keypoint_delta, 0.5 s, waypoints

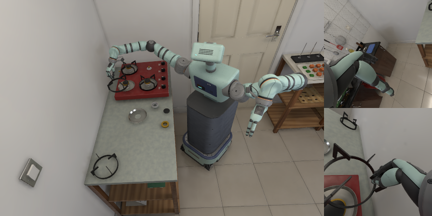R -485 909 1215, 4 100 -8, -68 -3 -73, 0, tips 13 35 104, 20 45 106, 6 45 104. L 343 733 527, 0 100 0, 49 0 87, 81, tips 13 10 103, 18 -89 104, 3 -90 105. Base. Camera 1118, -7 73 68, 100 9 0

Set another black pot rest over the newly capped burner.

R530532588515497478516496478t507542467i493474484m497480487 L500500500 B500500500
